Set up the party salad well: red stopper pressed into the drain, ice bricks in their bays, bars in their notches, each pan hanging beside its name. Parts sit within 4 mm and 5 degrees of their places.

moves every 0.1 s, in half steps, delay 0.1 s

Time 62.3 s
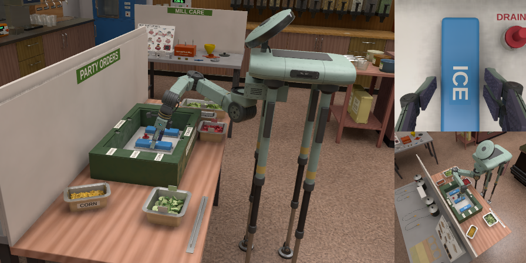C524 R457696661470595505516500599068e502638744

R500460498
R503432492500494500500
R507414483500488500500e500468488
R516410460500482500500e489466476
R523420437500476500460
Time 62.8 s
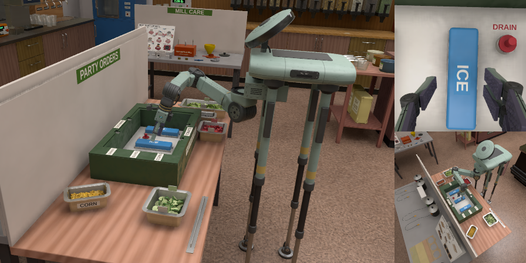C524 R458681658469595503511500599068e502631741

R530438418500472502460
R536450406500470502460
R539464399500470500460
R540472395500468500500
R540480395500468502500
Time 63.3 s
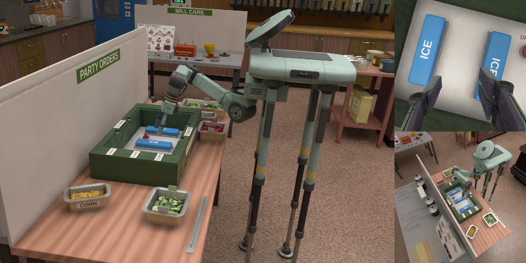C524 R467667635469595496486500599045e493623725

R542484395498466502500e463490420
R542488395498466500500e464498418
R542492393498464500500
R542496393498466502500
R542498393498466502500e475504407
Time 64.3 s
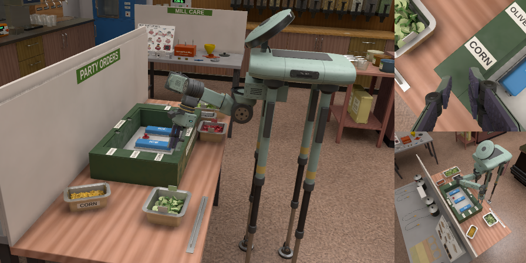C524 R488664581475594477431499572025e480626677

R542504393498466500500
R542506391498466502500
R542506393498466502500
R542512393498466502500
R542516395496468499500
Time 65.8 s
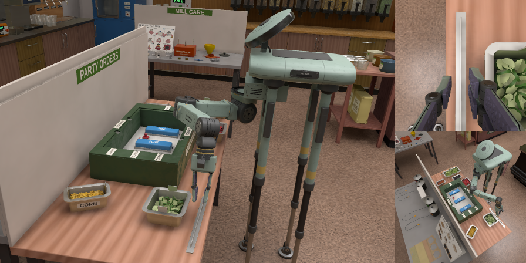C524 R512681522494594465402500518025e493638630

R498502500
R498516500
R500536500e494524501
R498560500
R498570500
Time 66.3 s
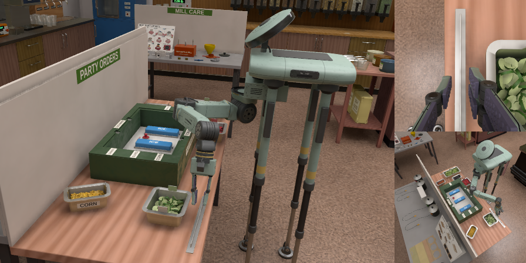C524 R512686522494593465402500518025e492640630

R498566500
R500552500
R500538500
R502526500
R502512500
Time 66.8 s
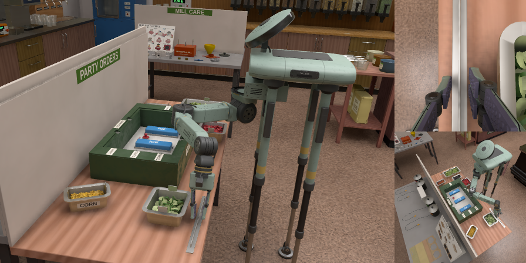C524 R511700522494593465402500518025e491648630

R500504500
hold
R500500500500498500475
hold
R500500500
hold
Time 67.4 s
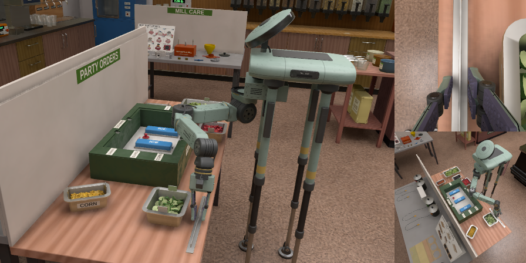C524 R511701522494593465401500517015e491649630

hold
hold
hold
hold
hold
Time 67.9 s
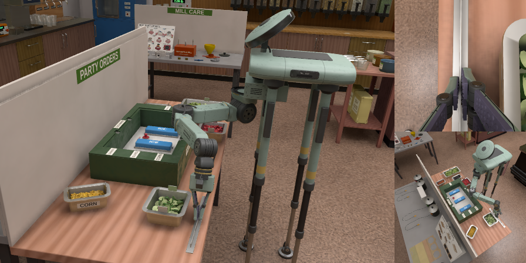C524 R511701522494593465401500517003e491649630

hold
hold
hold
R500480500
R500458502500502500500
R495428509500508500500
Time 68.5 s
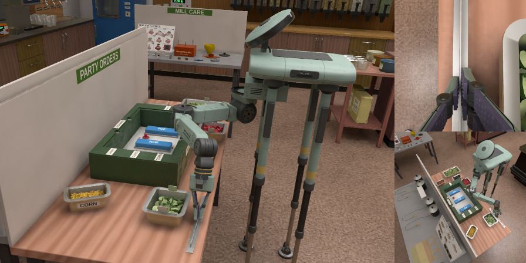C524 R511699522494593465401500517003e491647630

R491410523500514500500
R479404543498522498500
R471410562498530498500
R458426579499534496500
R457440589501536496500
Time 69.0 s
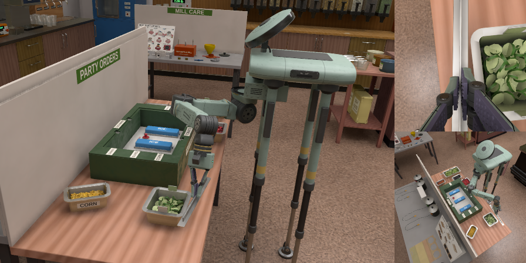C524 R507679530489593465405501532003e489636637

R451456596501538496500
R451466600501538496500e473482585
R449476602500538498500
R448482604498540498500
R451488600499538496500
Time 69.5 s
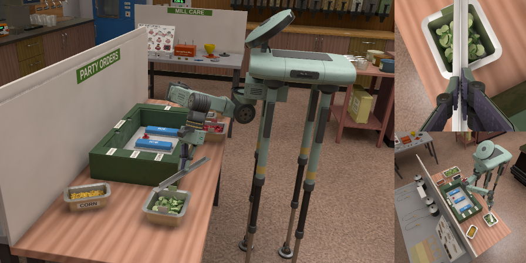C524 R494668556480593469423504563003e481629662

R451492602499540496500
R451496600498540498500
R451498600498540498500
R451498600498538498500
R449500602498540498500e503504587
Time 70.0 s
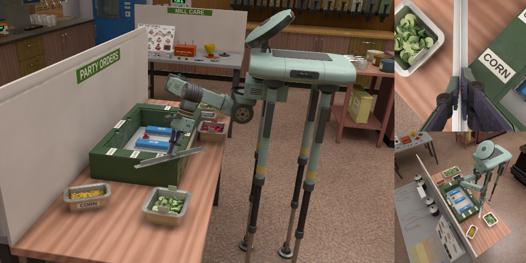C524 R482666582473593475449508586003e480626686

R449502602498540498500
R448502604498540498500
R450500604498538498500
R448498606498538500500
R448500606496538499500
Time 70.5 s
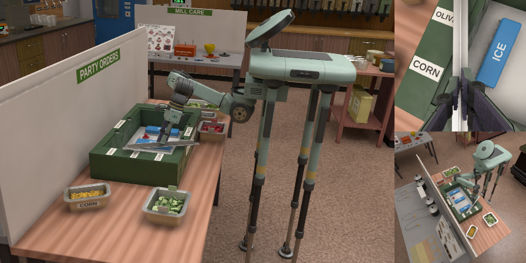C524 R469666608467593483481511598003e484628709

R448500606498536500500
R451500602498534500500e530516573
R451502598498532500500
R460504581498524500500
R471502560500516500500
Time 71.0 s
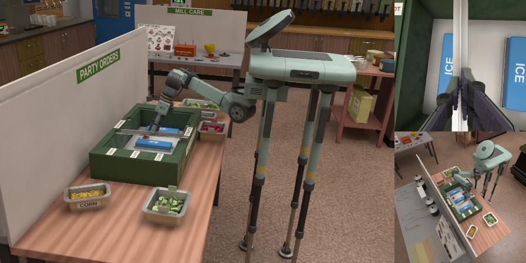C524 R457666632464593490509514599003e490631725

R485500530
R494500511
hold
hold
R502506500502500502500
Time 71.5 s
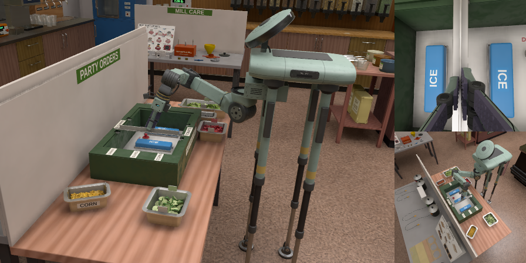C524 R453667640463593493516514598003e493632730

R502514500
R502518498502500502500
R500516500
R499512504
R501508506
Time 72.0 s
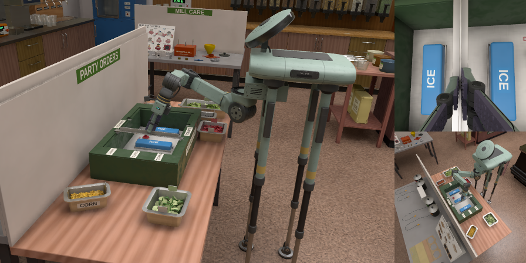C524 R454670640462592494515513598003e493632730

R502508502508500499500
R500508498517500496500
R499508496521500497500
R499508494519500497500
hold
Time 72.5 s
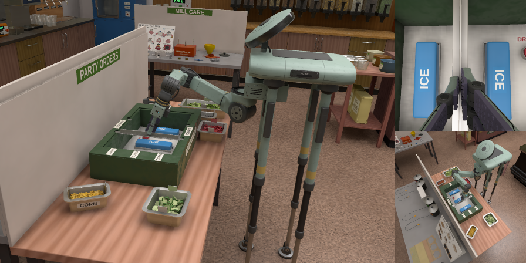C524 R454672640464593503516502599003e491630726

R500502498504500501500
hold
hold
R500502500500500500510
hold
hold
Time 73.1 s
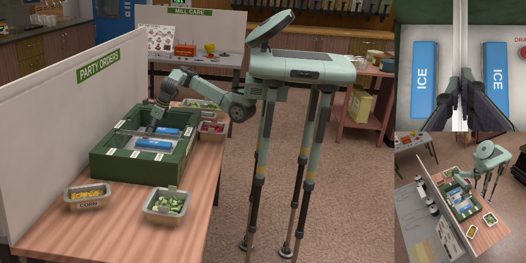C524 R454673639464593507516499599005e490628723

hold
hold
hold
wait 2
R500482502
R499460504500500500508
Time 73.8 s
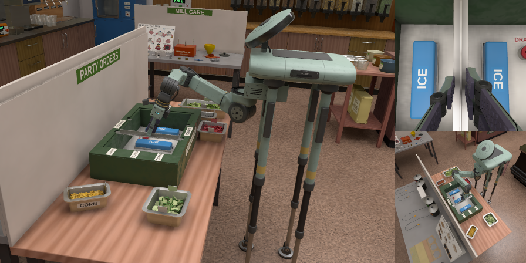C524 R454672639464593507516499599016e490628723

R504442515
R511436532
R522452560
R528474583500498500500e546510571
R533492602e560522588
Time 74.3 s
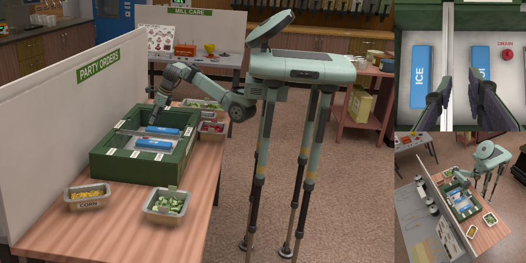C524 R458659650464593506515499599024e498624733

R536498610e585504593
R538502613e597504593
R538502613e599516585
R538502615500498498500e613516581
R540500615e619518572
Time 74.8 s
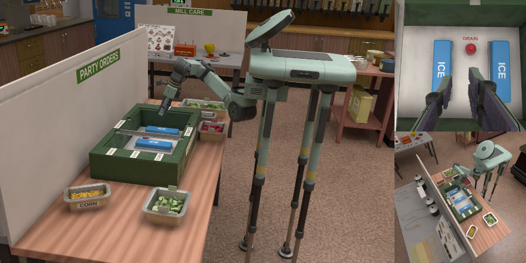C524 R466659676464593506515500599024e516627751

R540500613e626518563
R538502613e628520551
R538502613500498500500e627528541
R538500611e625522527
R540500615502498498500e620528520
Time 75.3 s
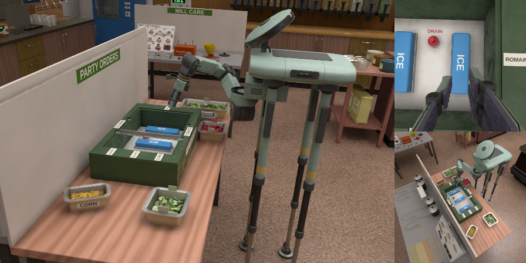C524 R476659705464593504512500599024e548633767

R538500613
R538500613500498498500e602536505
R538500615e606522495
R538500613e588522491
R538502611e576532491
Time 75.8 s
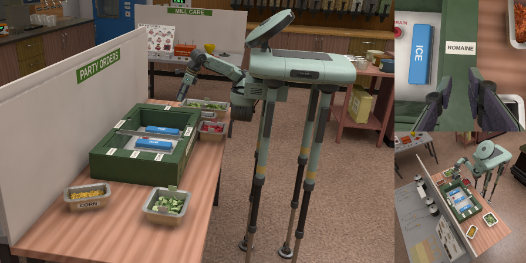C524 R487659737465593504511500599024e582643769

R536502610502498500500e575512483
R538500613e570504480
R540498615
R538500613500498498500
R538502613e536504487
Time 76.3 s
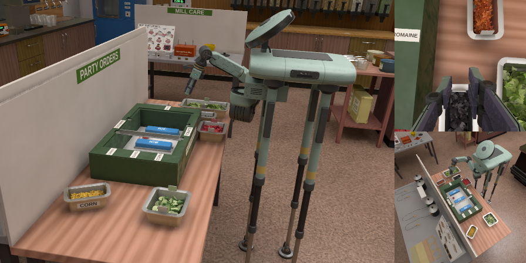C524 R496659762464593503510500600024e595646766

R538502613e533484485
R538502611e526490488
R536504610
R536508610502498500500
R536512610
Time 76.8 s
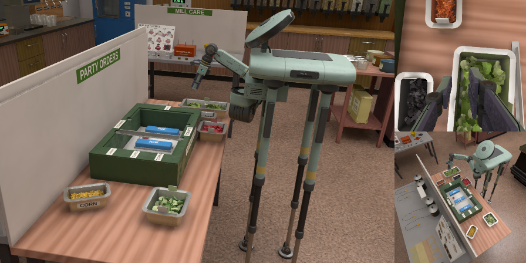C524 R506660791465594503509501600024e602646763

R536518610
R534522610500500498500
R533532608
R533540606502498498500
R529558593
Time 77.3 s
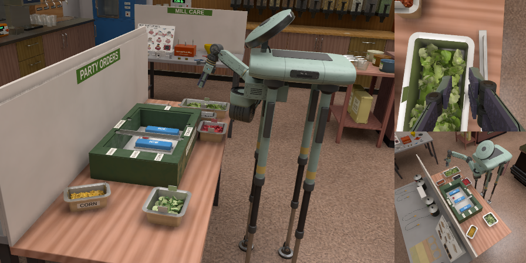C524 R516667822465594501507501600024e597649765

R525568576
R513570548
R504558525
R499534508
hold
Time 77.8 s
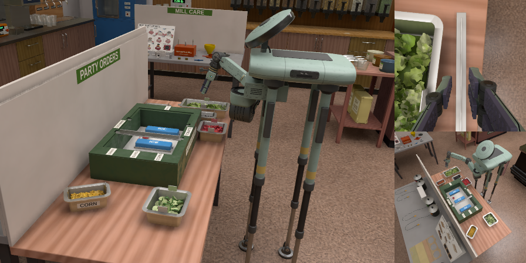C524 R520682833466594502506500600024e595655766

R498500500500500500500
hold
hold
R500516500
R500536500
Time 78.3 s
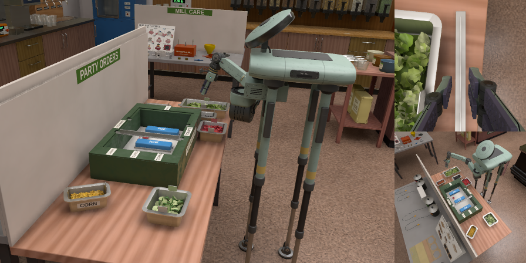C524 R520683833466594502506500600024e595655766

R502560500
R502570500
R502564500
R500552500
R500536500
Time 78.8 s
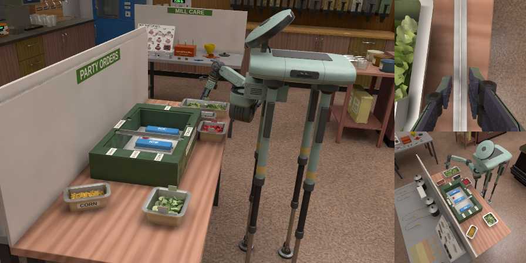C524 R520697834465594502506500600024e597663766

R500526500
R500512500
hold
hold
R500500500500500500476
hold
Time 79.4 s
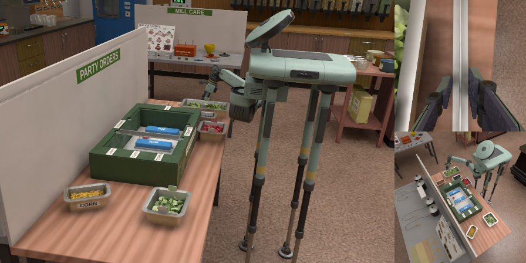C524 R520701834465594502506500600024e598666765

hold
hold
hold
hold
hold
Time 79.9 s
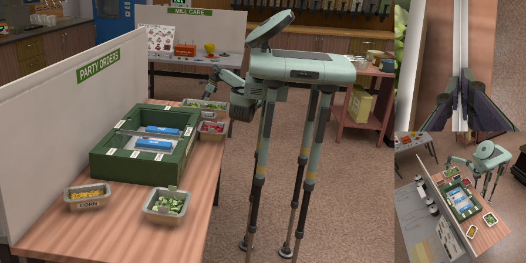C524 R520701834465594502506500600003e598666765

hold
hold
hold
hold
hold
R500482500
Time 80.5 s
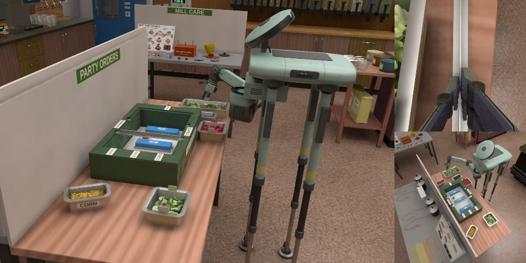C524 R520701834465594502506500600003e598666765

R500458498
R499426496
R497404492
R491396476
R482398457498500500500
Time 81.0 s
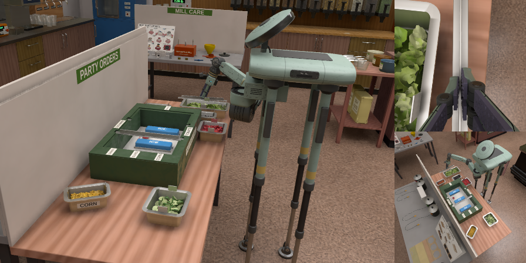C524 R520683831466594502507500600003e597656766

R473412435496502499500
R467430420
R463452406
R460468399496502501500e511500496
R457484395
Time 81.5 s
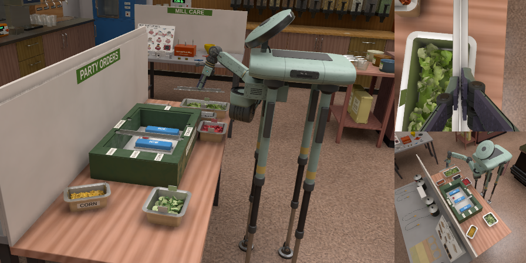C524 R511667810466594501508502600003e599649764

R457492393
R457498393496500501500
R456500390494502501500
R455500392
R456500390496502499500
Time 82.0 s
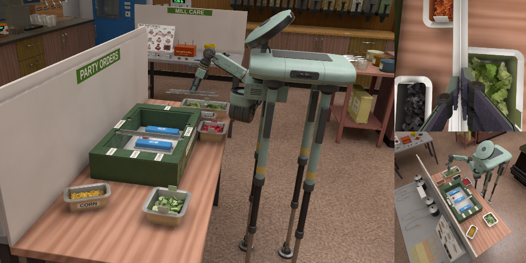C524 R501666786466594499510504599003e600650764

R457500393496502501500
R457500395
R455500392496500501500
R457500393494502501500
R457500393
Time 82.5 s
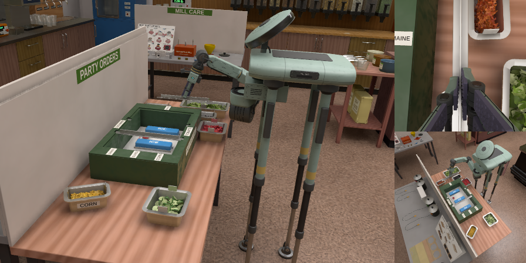C524 R489666756465594497512507599003e593645766

R457498393496502501500
R455498392
R456500390496500501500
R456500390496500501500
R457500393496502501500
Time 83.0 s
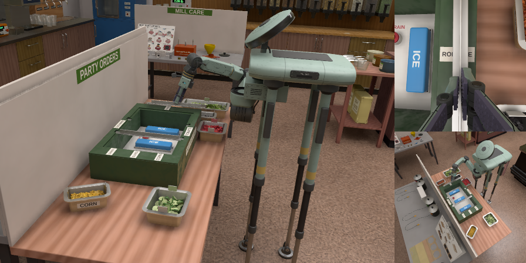C524 R478666728465593495513510599003e577636768

R457498395e413464499
R457500393496502501500e408462493
R459500395
R459500395496500501500
R459500395e401464471
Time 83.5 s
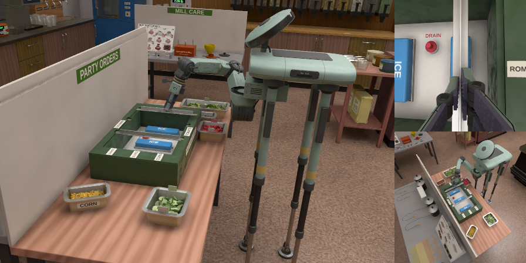C524 R468666703464593494515512598003e559627767

R460500401498502500500e391492474
R466500418498502502500e405504476
R476502442e436500478
R488502470e471494488
R496500489e491498495
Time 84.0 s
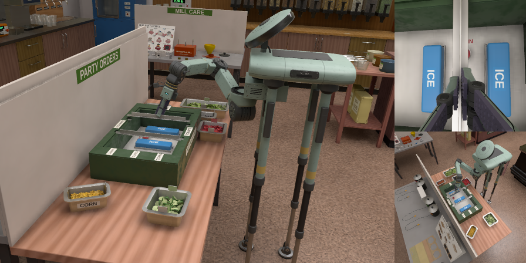C524 R460667682464593493516513598003e534623759

Re502500500
hold
R502500500
R502506500
R504512501
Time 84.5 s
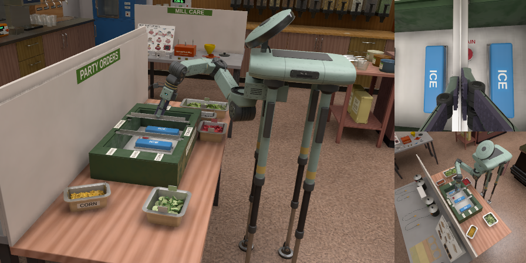C524 R460667682464593493516514598003e534623759

R504514501498498500500
R502514500
R499512504
R501510506502500500500
R501508504508502499500
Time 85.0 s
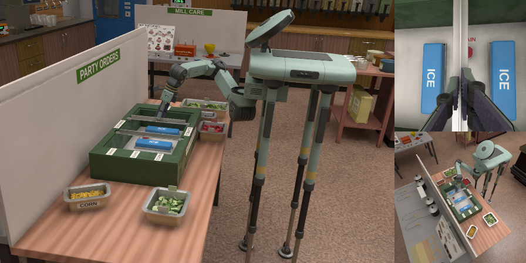C524 R460671683464593492515514598003e535625760

R500508498516500498500e472488484
R499508496521500497500e459492480
R499508494519500497500e459496480
hold
hold
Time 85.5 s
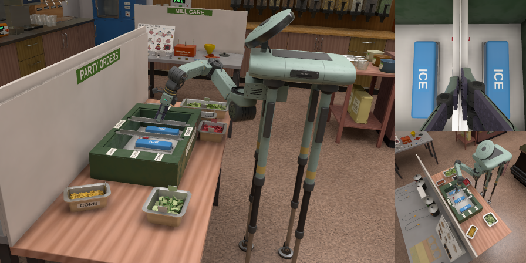C524 R460673682466594505516500599003e528623756

R500500500500500500500
hold
R500502500500500500510
hold
hold
hold
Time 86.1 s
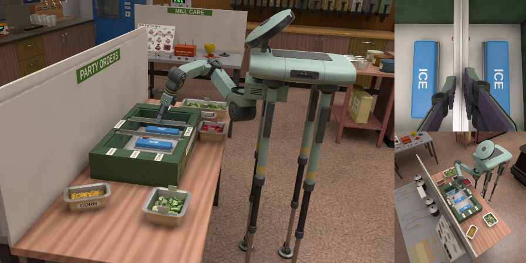C524 R460673682466594505516501599016e528623756

hold
hold
R500482500e490512501
R499462504e486520502
R493446521500506500500e496508501
R486442540502514500497e512490502
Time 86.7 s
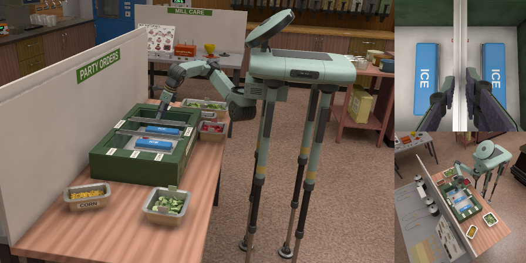C524 R460666683466594505517501599016e526625757

R478450569502526500500
R473468589500534500500
R471486599500538500500
R471494599500540500500
R472498593502540500500
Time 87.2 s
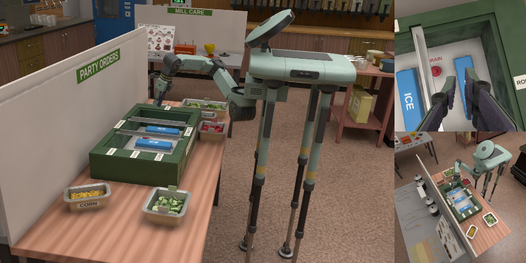C524 R453659705469594515544501590013e534622759

R473500589502540500500
R473500587502542502500
R475500585502540502500
R475500585502540500500
R476500581500540500500
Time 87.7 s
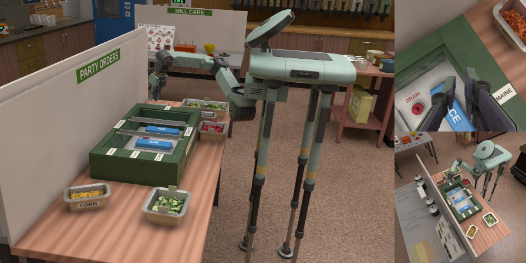C524 R447659728476594525573500568013e536620759

R476500581502540500500
R476502583502540500500
R476502583502540500500e482504495
R473504587502540502500
R473504585502540502500
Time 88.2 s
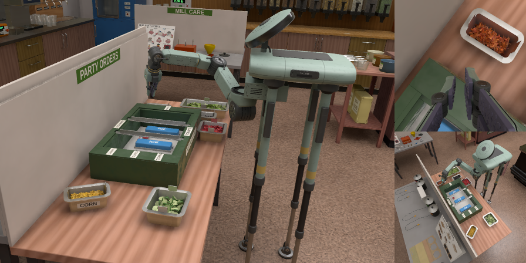C524 R440659749487594532592500538013e532620757

R475506587502540500500
R473508587502538500500
R472514591502538500500
R472520595502540500500
R472528591502536500500
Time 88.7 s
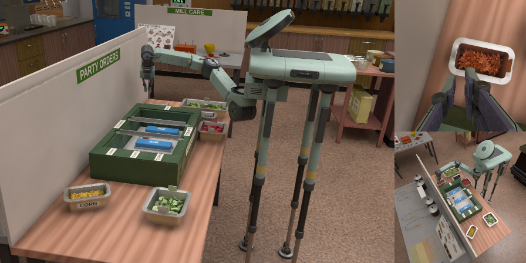C524 R434661770498594535600499507013e525622755

R478536569502526502500
R486538542502514502500
R493524517502506502500
R497510506
hold
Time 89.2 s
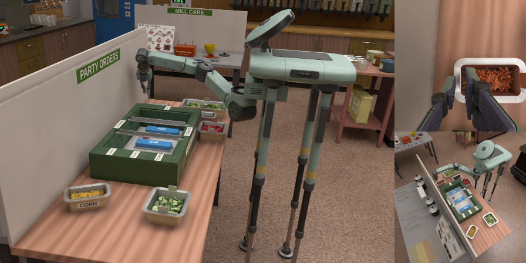C524 R430669783504593536599500490013e517627752

hold
R498518500
R500538500
R500560500
R500570502
R500566500
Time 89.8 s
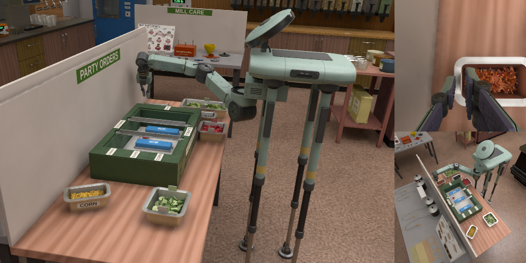C524 R430675783503593536599500490013e518630754

R500554500
R500538500500498500500
R500526500
hold
hold
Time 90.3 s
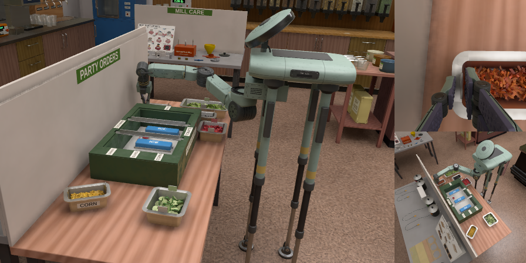C524 R430688783503593536600500491013e518636756

R500504500500500500487
hold
hold
hold
hold
